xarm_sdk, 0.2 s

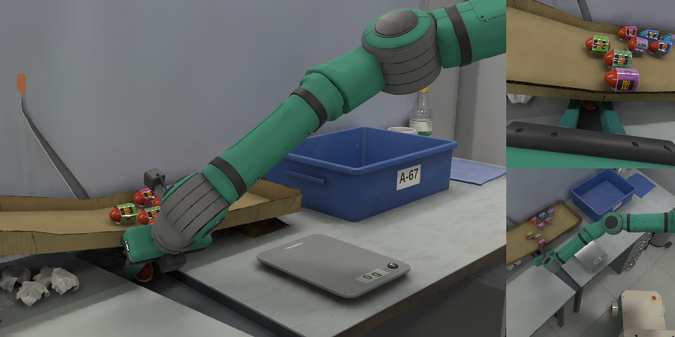R 145 834 753, 64 45 -62, 56 -83 -1, 35. Camera -809 585 1181, 97 6 -25, 6 -100 -1
arm.set_servo_cartesian([144.5, 834.3, 752.6, -178.8, -51.3, 33.4])
arm.set_gripper_position(233)

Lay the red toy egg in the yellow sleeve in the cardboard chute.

arm.set_servo_cartesian([143.1, 832.9, 755.4, -178.7, -51.3, 33.3])
arm.set_gripper_position(219)
